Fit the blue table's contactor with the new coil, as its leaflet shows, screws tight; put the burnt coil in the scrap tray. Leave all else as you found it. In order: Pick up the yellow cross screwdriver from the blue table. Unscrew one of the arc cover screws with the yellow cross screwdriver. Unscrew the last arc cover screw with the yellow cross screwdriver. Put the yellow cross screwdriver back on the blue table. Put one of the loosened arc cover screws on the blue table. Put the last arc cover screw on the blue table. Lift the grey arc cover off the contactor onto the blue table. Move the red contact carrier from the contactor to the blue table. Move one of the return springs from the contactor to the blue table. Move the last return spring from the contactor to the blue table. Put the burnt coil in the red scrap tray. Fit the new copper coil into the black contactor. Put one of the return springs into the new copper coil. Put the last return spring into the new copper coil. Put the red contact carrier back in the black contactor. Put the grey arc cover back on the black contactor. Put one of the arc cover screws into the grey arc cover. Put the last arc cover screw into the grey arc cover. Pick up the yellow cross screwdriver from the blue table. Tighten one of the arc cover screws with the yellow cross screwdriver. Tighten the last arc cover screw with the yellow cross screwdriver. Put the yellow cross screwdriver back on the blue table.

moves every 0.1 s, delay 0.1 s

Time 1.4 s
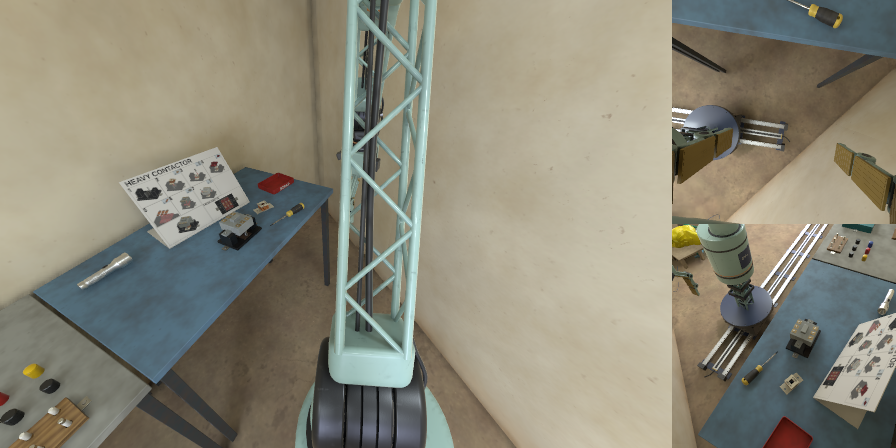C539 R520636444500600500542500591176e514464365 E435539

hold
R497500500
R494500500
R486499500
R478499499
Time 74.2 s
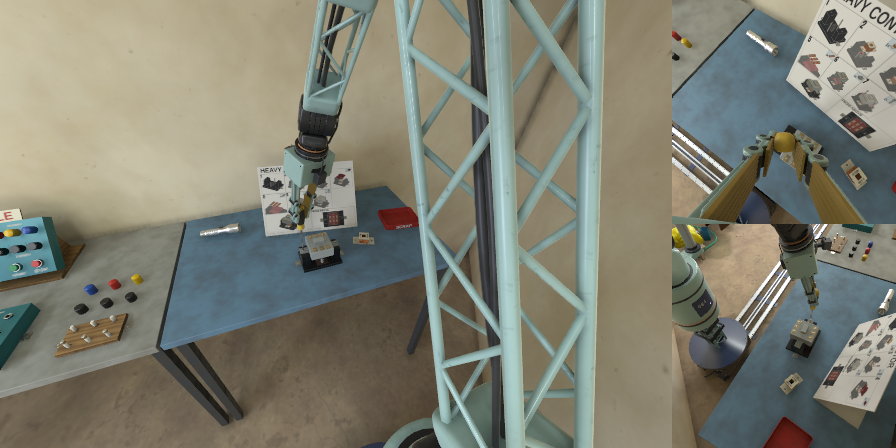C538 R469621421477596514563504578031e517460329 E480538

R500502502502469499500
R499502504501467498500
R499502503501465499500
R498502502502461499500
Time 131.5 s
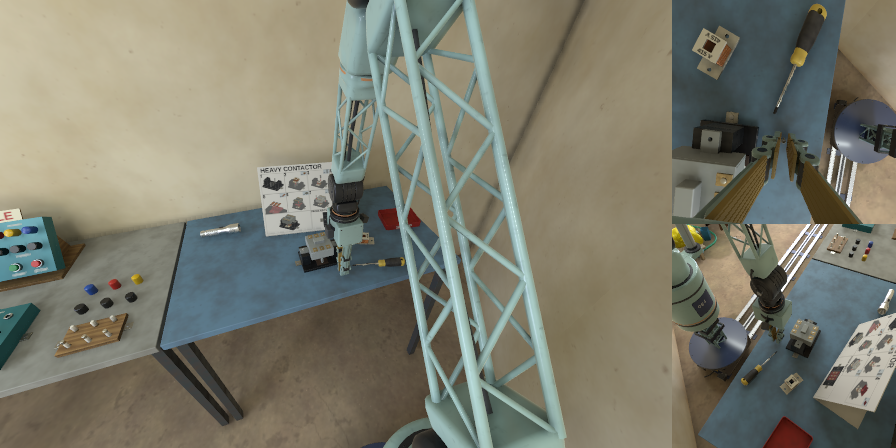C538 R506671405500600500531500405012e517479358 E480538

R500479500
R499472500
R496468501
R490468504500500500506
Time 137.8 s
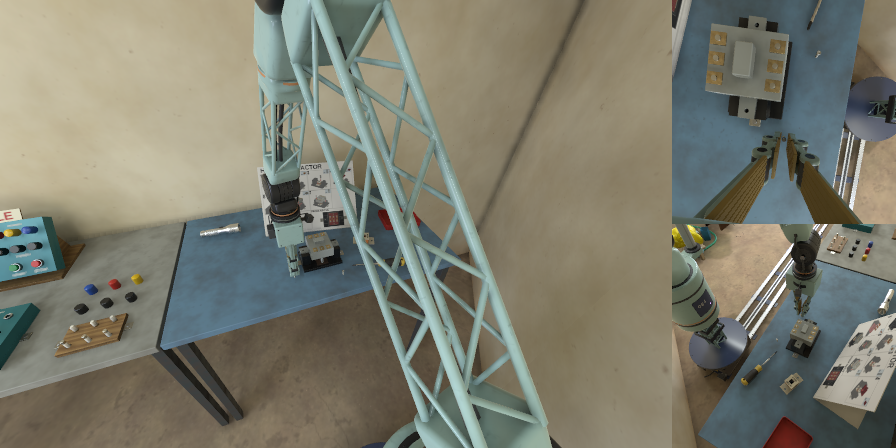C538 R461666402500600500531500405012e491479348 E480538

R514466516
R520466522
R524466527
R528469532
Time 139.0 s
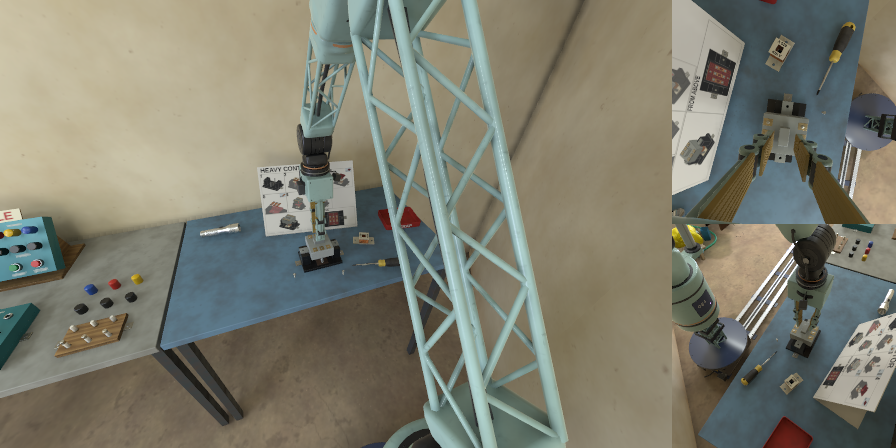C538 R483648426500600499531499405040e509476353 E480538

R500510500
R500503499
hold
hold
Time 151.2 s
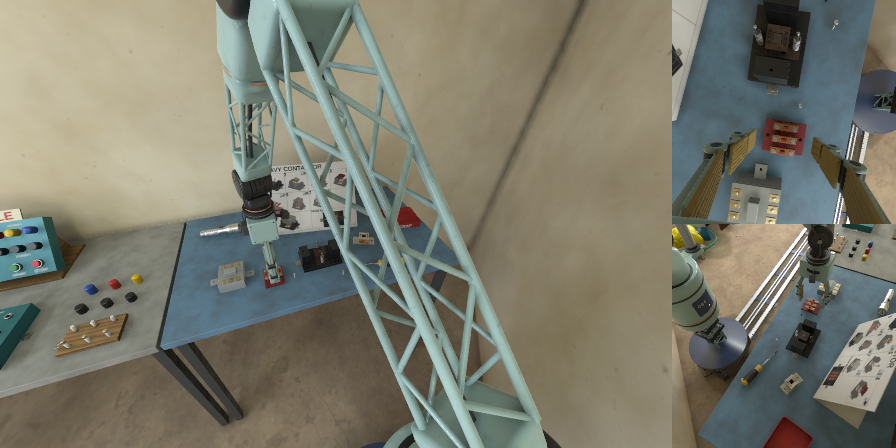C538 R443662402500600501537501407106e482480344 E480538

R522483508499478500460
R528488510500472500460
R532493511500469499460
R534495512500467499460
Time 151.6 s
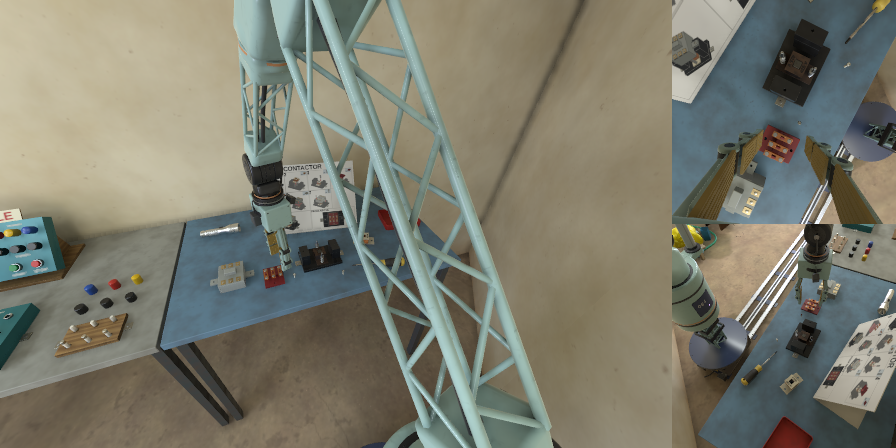C538 R453655405499600501568501427068e491476344 E480538

R533494512500467499464
R533493512500467499500
R533494512500467499500
R533496512500467499500
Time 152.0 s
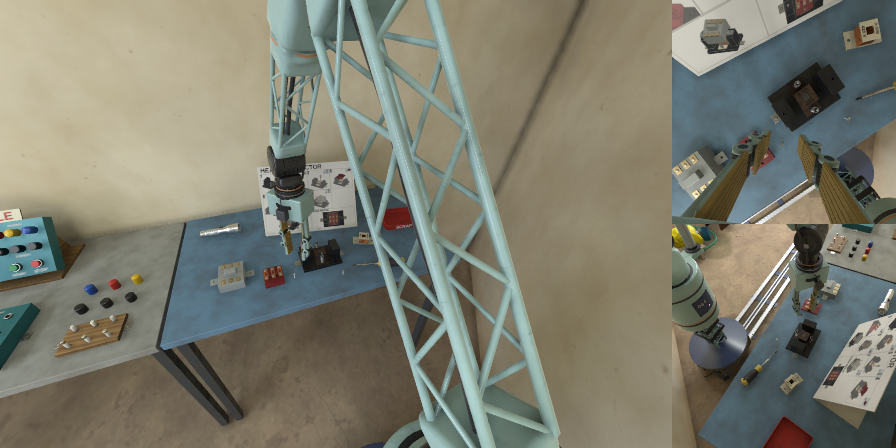C538 R468652410499600500595501470040e501474346 E480538

R533497511501467499500
R529501510501471498500
R524507508500476498500
R517516506500483499500
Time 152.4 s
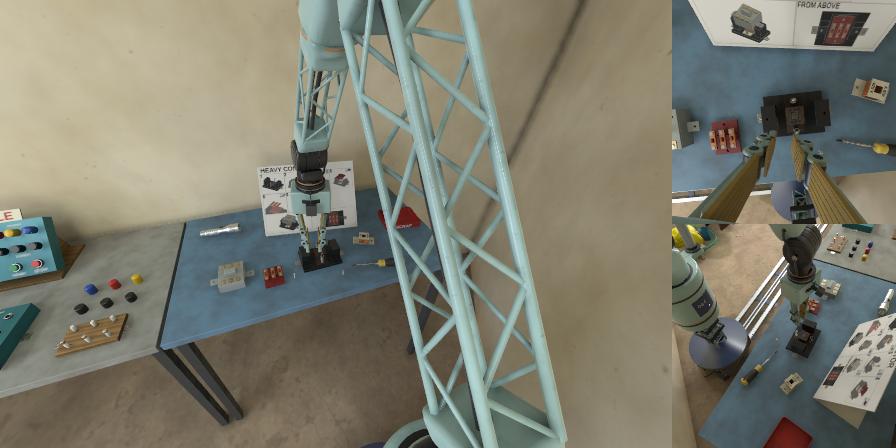C538 R481652415499600500599501516030e508474349 E480538

R511522504501489499500
R505527502501494499500
R501529501
R501523500
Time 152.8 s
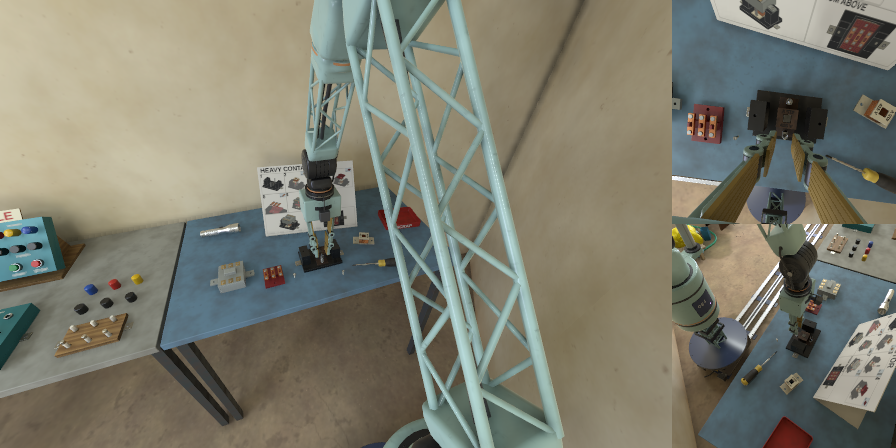C538 R486664416499600500595501531030e507480357 E480538

R500513500501500499470
R500504499
hold
hold
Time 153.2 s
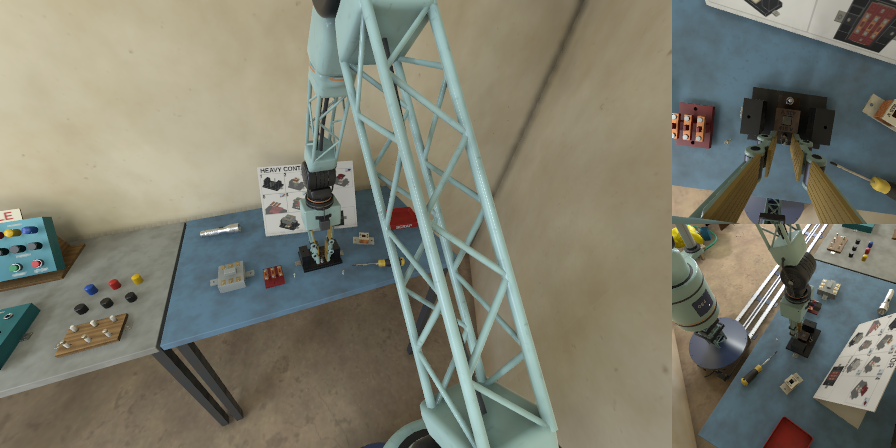C538 R486668416500600500595500531015e506482359 E480538

R500500500
hold
hold
hold
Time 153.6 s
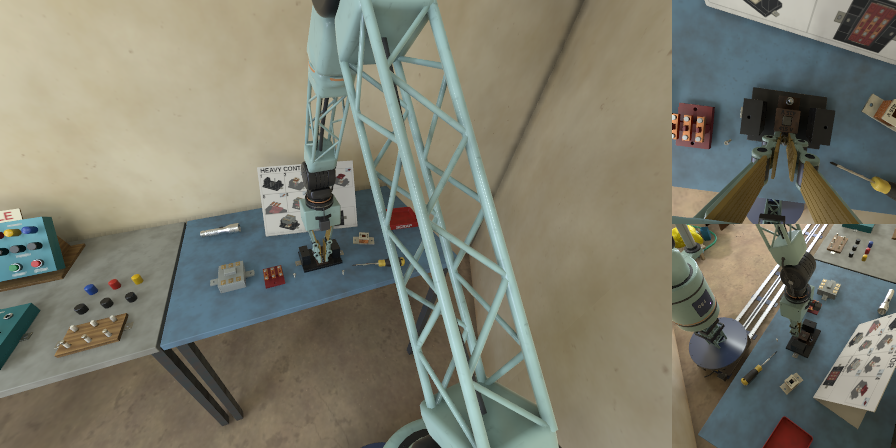C538 R486668416500600500595500531012e506482359 E480538

R500495500
R500489500
R500480500
R500473500
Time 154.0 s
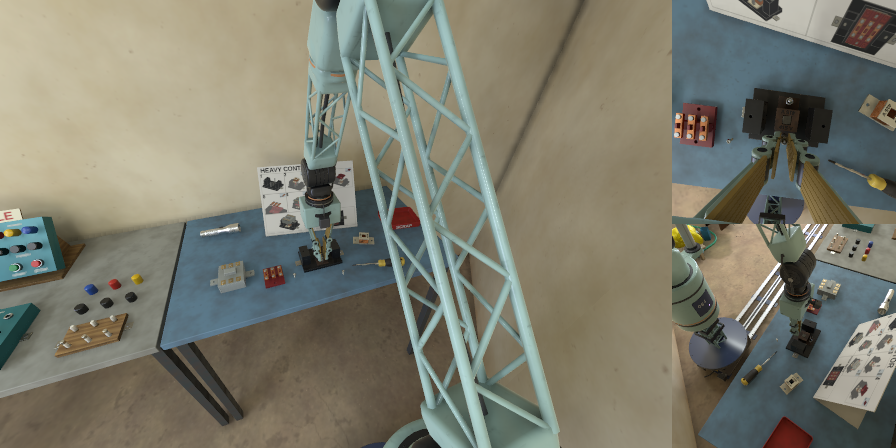C538 R486663416500600501595500531012e507479355 E480538

R500468499
R500467499
R501472498499500500500
R503480493
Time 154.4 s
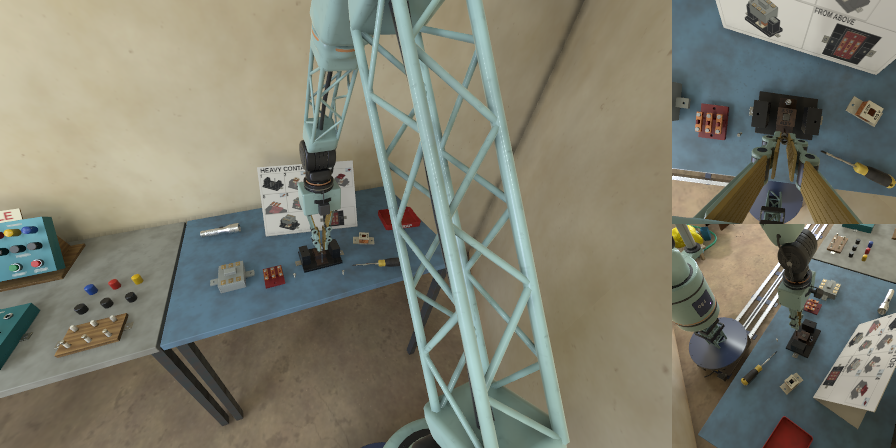C538 R486649416500600501595500531012e510471347 E480538

R504491488
R506500483
R507511479
R508520476
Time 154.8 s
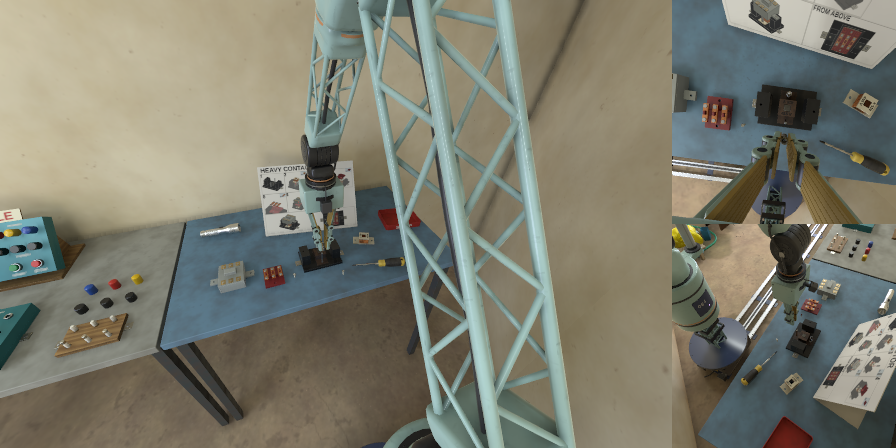C538 R488648409500600501595500531012e512468343 E480538

R507526479
R506528483
R504531488
R503532493
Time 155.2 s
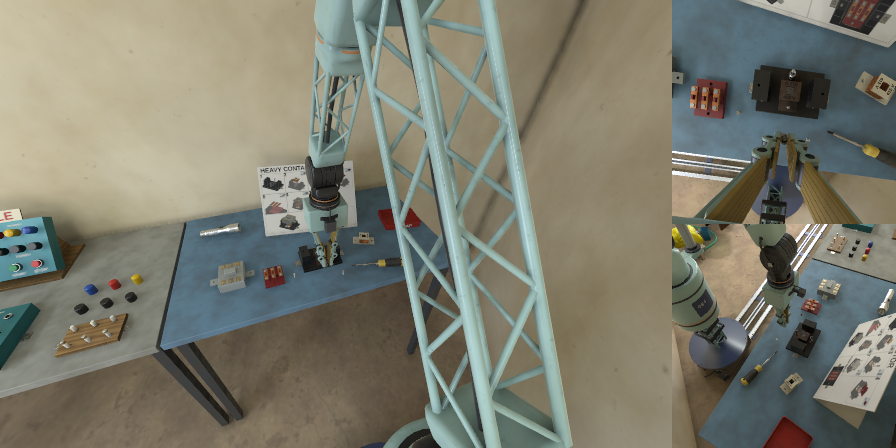C538 R491661401500600500595500531012e510473348 E480538

R501528497
R500522499
R500513500
R500507500
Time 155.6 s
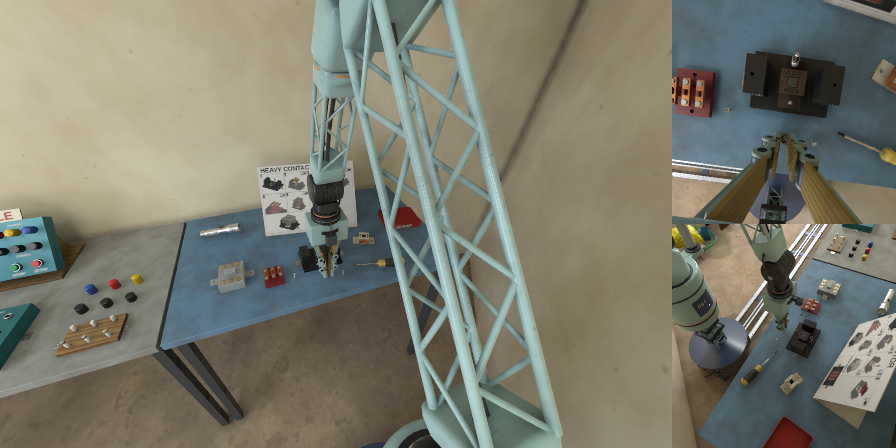C538 R491671400500600500595500531012e507479355 E480538

hold
hold
R500500499500499500510
R500500500500499500508
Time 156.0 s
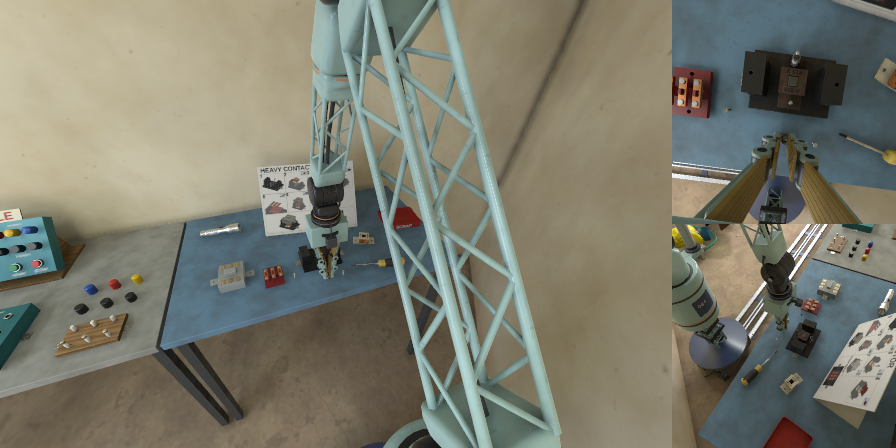C538 R491672400500600500595500532012e507479355 E480538

hold
hold
hold
hold
R500495500
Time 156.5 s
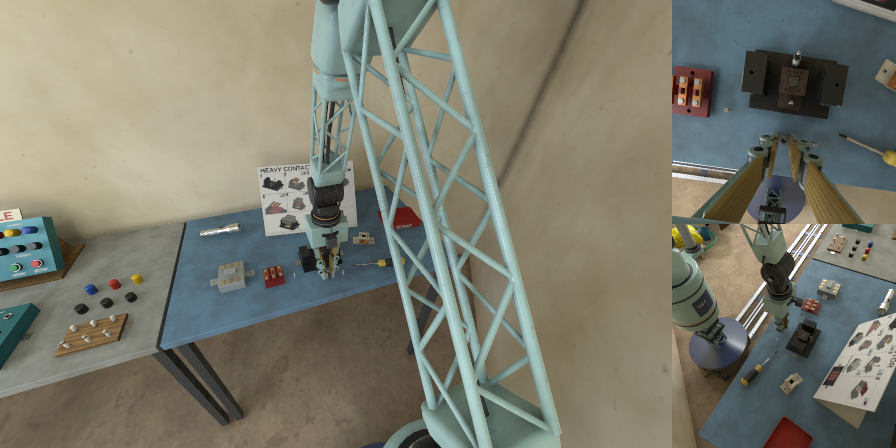C538 R491672400500600500595500532020e507479355 E480538

R500488500
R500478500
R500471502500500500510
R497469509
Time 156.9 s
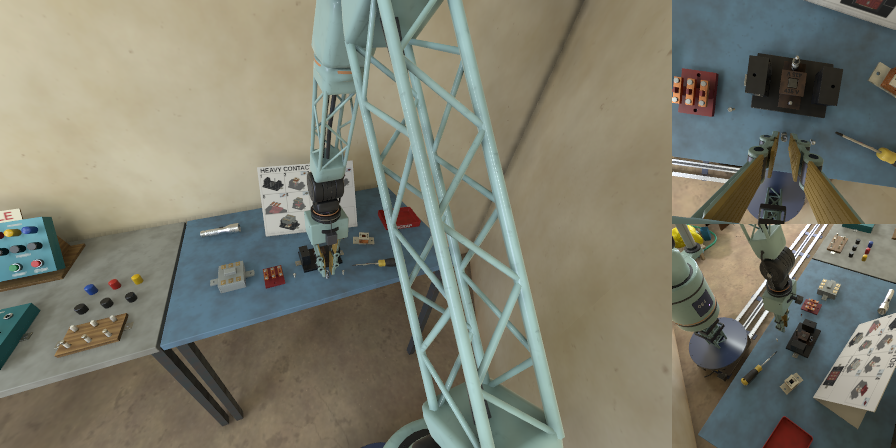C538 R491665400500600501595500532020e510473349 E480538

R494472518
R490477529
R487482538499501500500
R483489547
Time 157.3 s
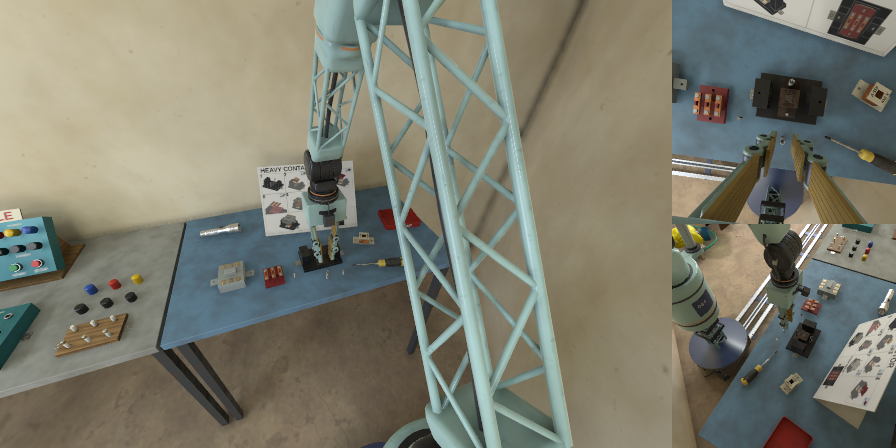C538 R488652410500600501595500532030e510471347 E480538

R482494551
R484501546
R488510537
R492520525
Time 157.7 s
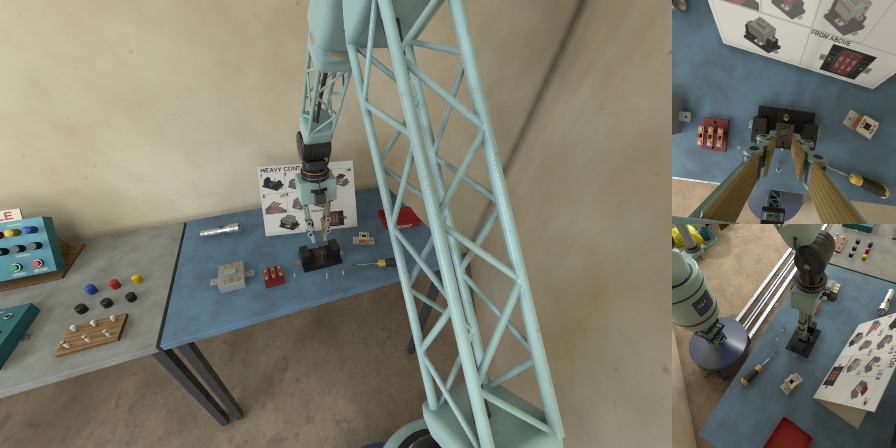C538 R481651430500600498595500531030e507480357 E480538

R495527515
R497532507
R499533502
R500524500
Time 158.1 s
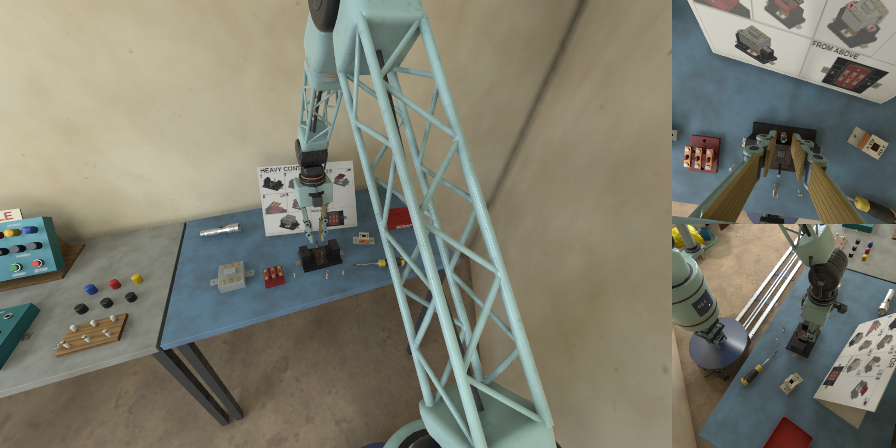C538 R479662435500600499595500531030e504488366 E480538

R500512499502500500470
R500504499
hold
hold
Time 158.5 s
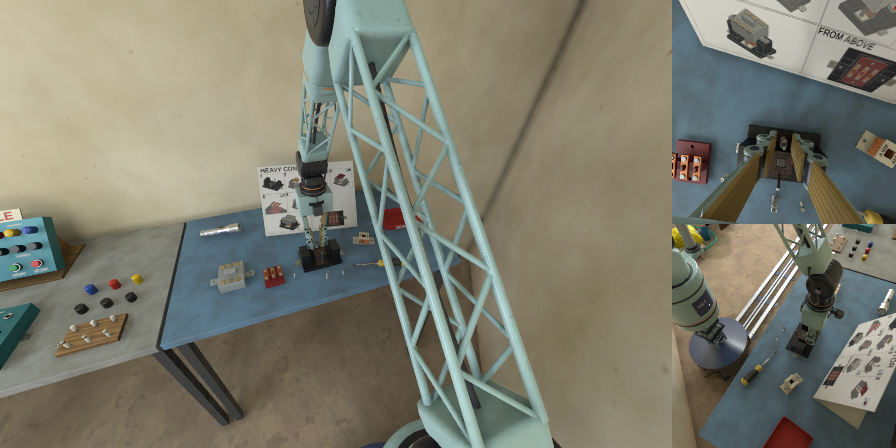C538 R479668435500600500595500531019e503490367 E480538

hold
hold
hold
hold
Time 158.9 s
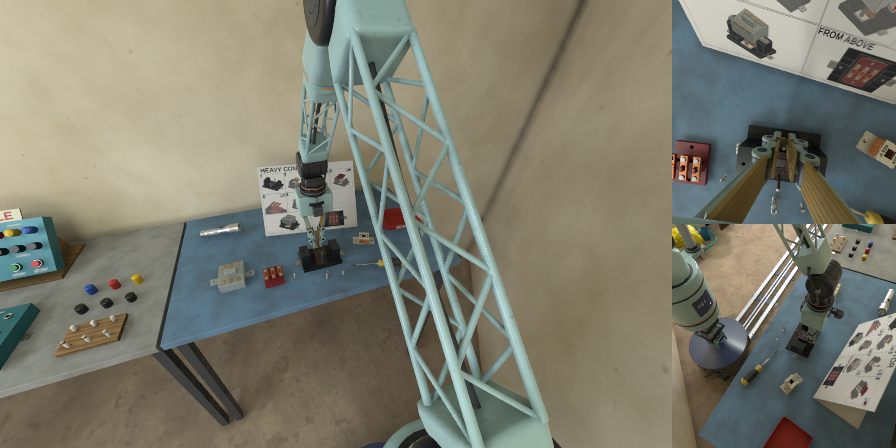C538 R479668435500600501595500531012e503490367 E480538

R500495500
R500489500
R500479500
R500472500
R500467500499500500500
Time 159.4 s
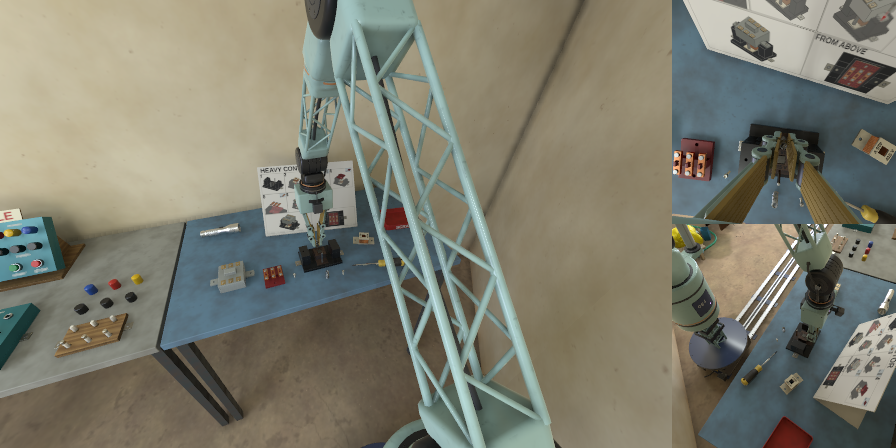C538 R479659435500600501595500531012e505485362 E480538

R500467499
R499472493
R498477486
R497486476
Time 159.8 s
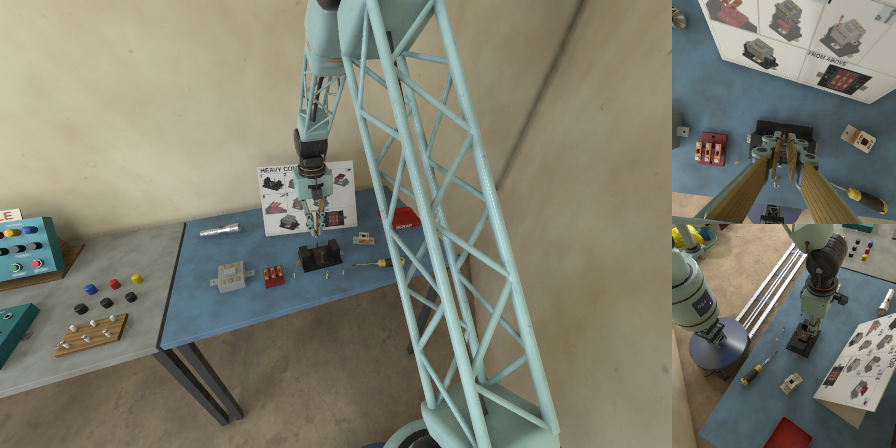C538 R479646432500600501595500531012e507477354 E480538

R497494466
R496504456
R495510449
R495515451
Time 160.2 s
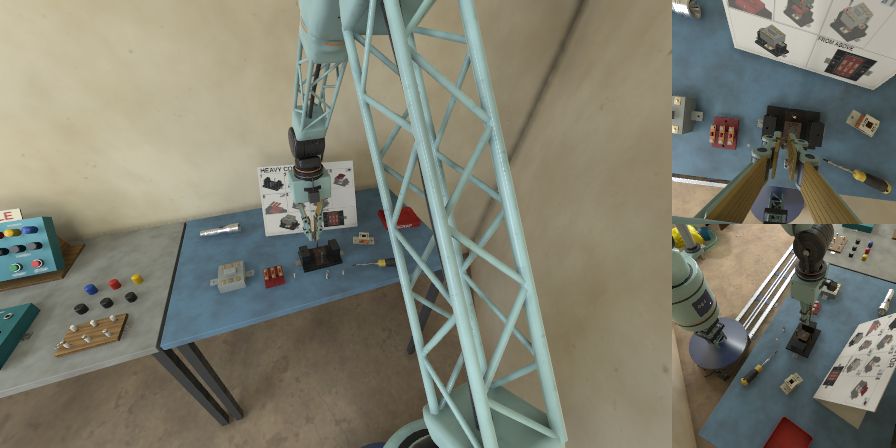C538 R477646417500600502595500531012e506471344 E480538

R496519457
R497524467
R498526476
R499530487
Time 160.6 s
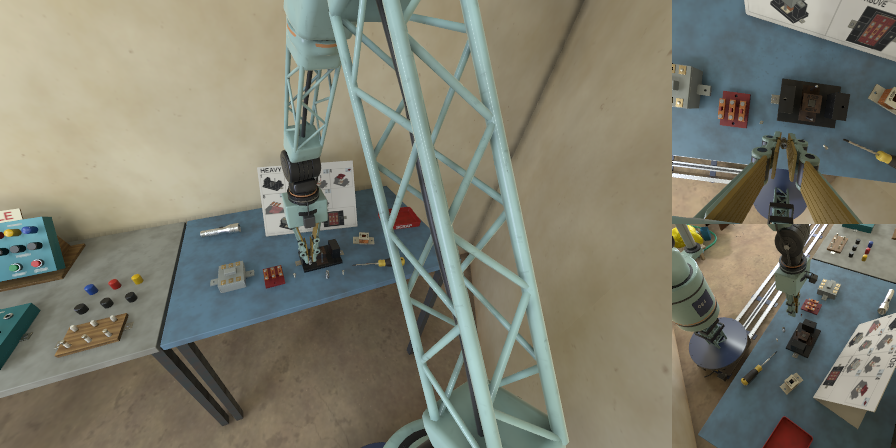C538 R475655399500600501595499531012e501471343 E480538

R500533494
R500530499
R500523500
R500513500
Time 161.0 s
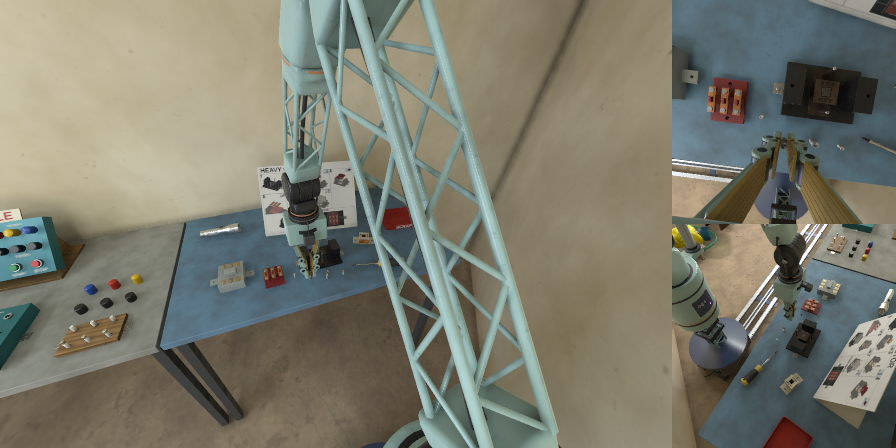C538 R475669397500600499595500531012e497479351 E480538

R500507500
hold
hold
hold
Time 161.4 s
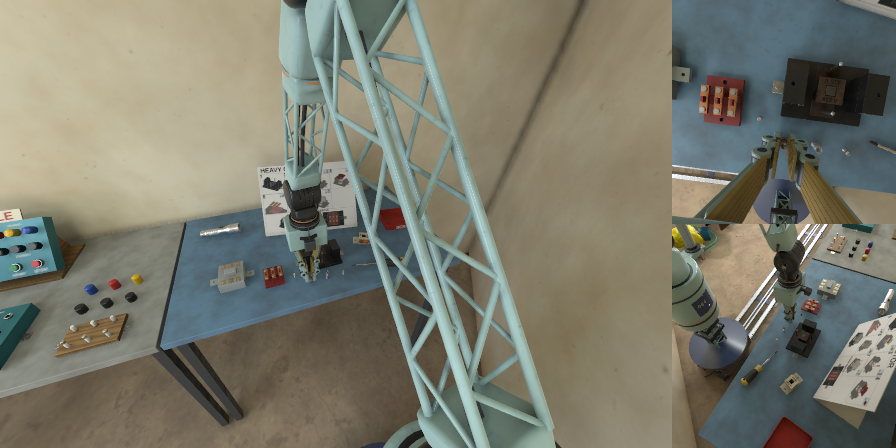C538 R475672397500600500595500531012e497480352 E480538

R500500500500499500510
R500500500500499500508
hold
hold
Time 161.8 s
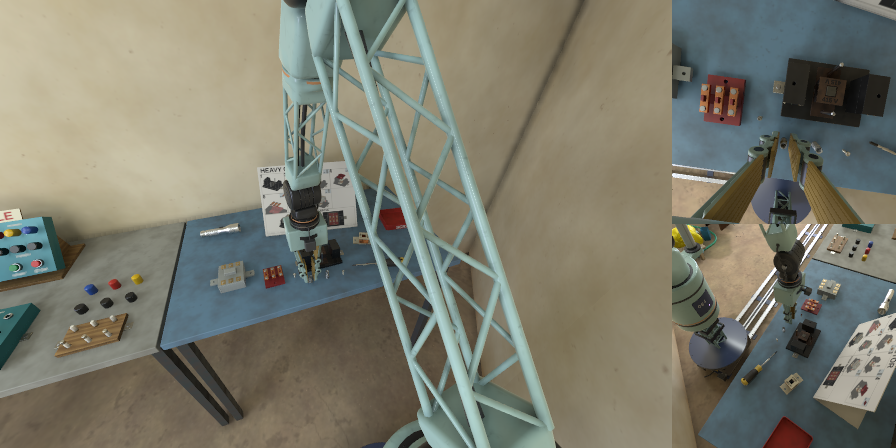C538 R475672397500600500595500532020e497480352 E480538

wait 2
R500495500
R500489500
R500480500500501500500
R500473502500503500540
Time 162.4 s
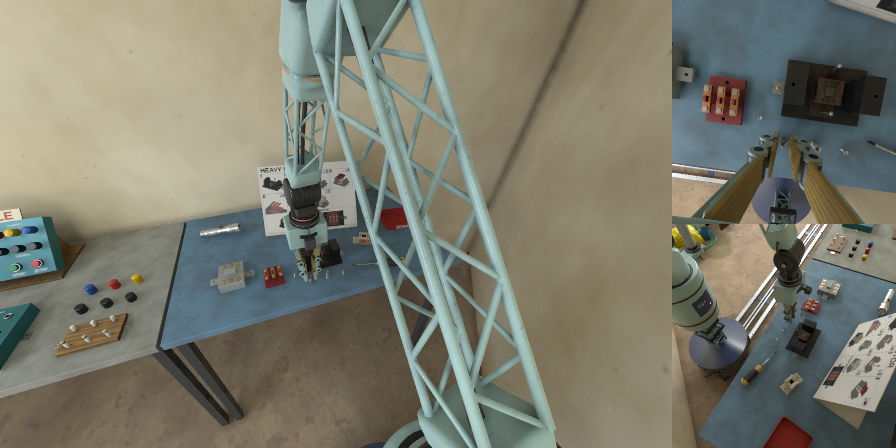C538 R475668397500600500595500532020e498477349 E480538

R501473505500507500540
R502477509500513500540
R503484513499520500540
R504488516499525500540
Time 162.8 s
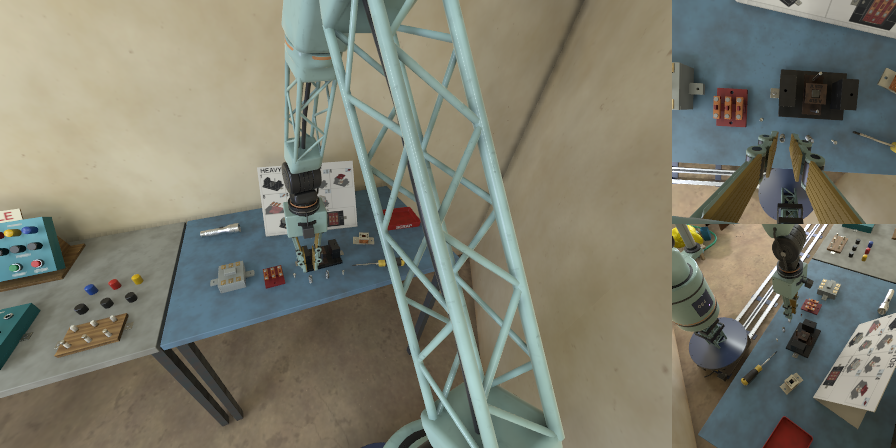C538 R476657400500600501599500517038e503471343 E480538

R505494520500530500540
R505498522500533500540
R505499523500535500531
R505499522500535499500
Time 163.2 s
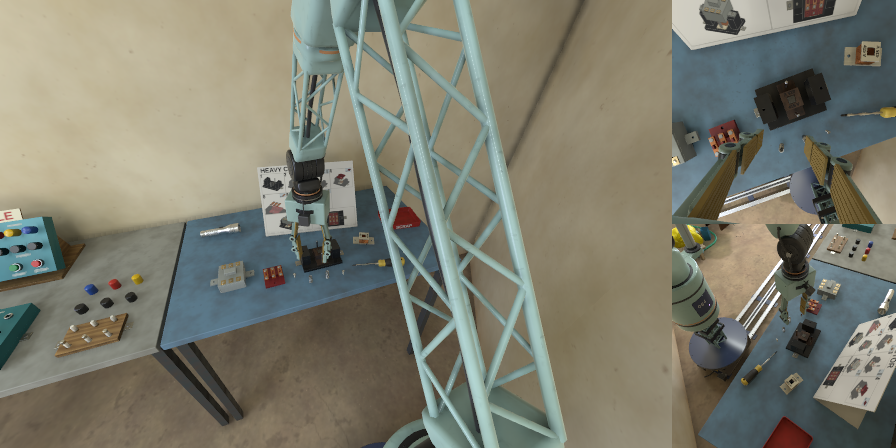C538 R478655408500600500595500470095e505473347 E480538

R505498522501534499500
R506499523501534500500
R506500522501533500500
R505502520501531500500
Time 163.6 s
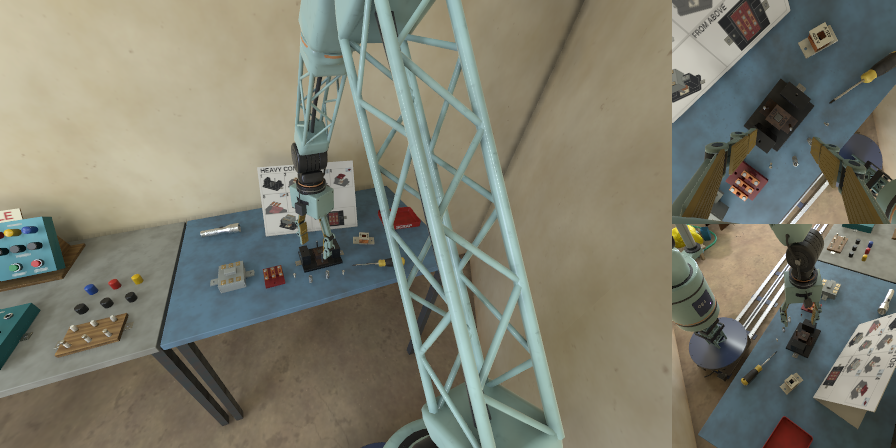C538 R481654418500600499566500425104e507476352 E480538

R503508516501526500500
R503514513501519500500
R502522509501512500500
R501527505501507500500
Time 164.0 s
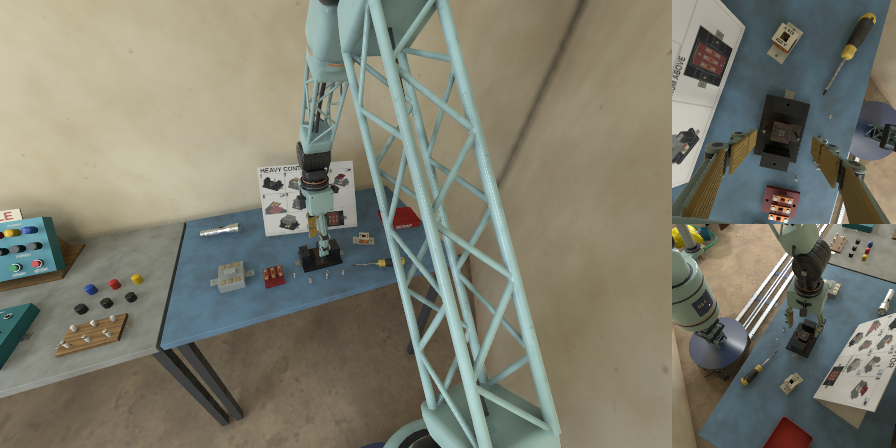C538 R482658425500600499535499406104e506481359 E480538

R500531502
R500530500
R500521500
R500511500501500500460
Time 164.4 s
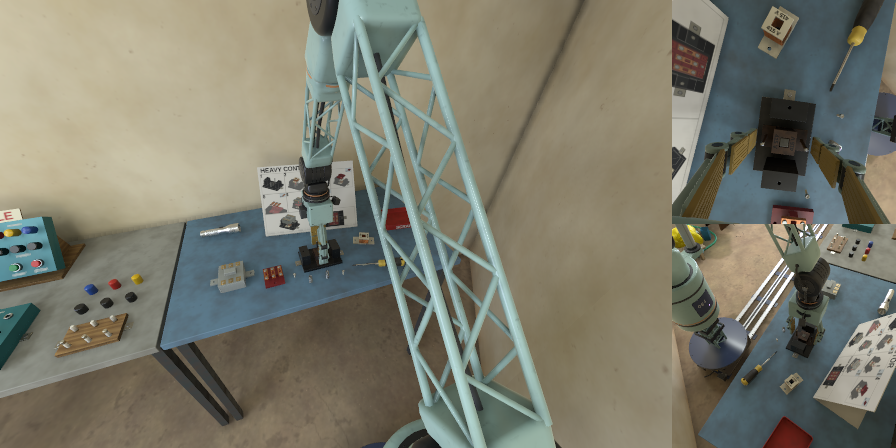C538 R483671426500600499531499405104e504489366 E480538

R500503499501500500460
R500501500501500500460
R500500499500500500460
R500501500500500500490
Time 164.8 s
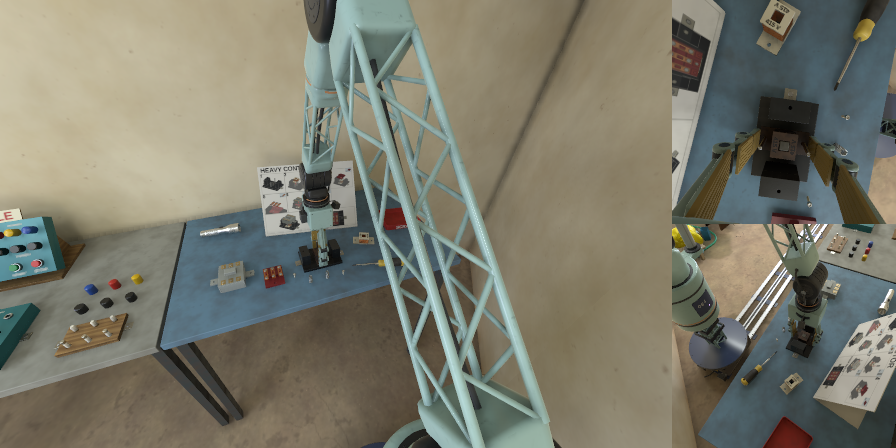C538 R483673426500600500531500405091e504489366 E480538

R500501500500500500490
R500501499500500500490
hold
hold
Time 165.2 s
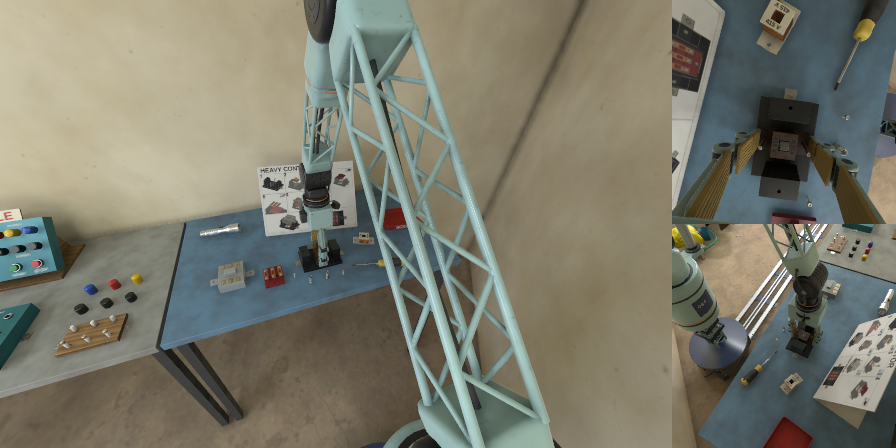C538 R482673426500600500531500405091e504489366 E480538

hold
hold
R500501501
hold
hold
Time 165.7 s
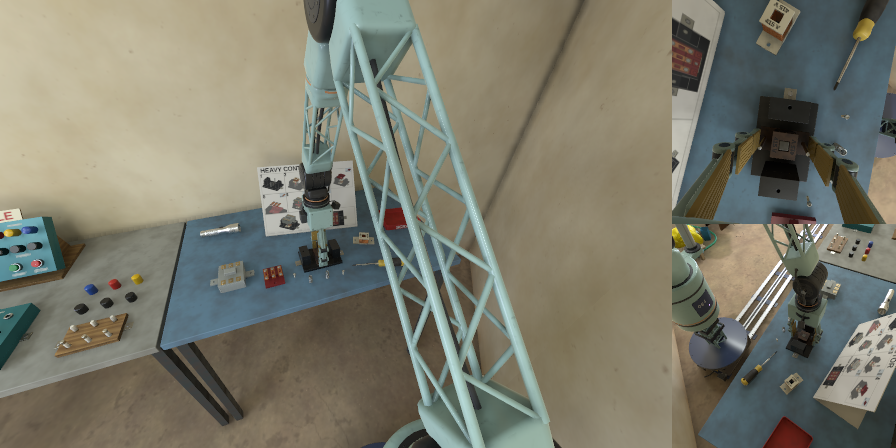C538 R483673426500600500531500405091e504489366 E480538

R500496500
R500490500
R500479500
R500470500
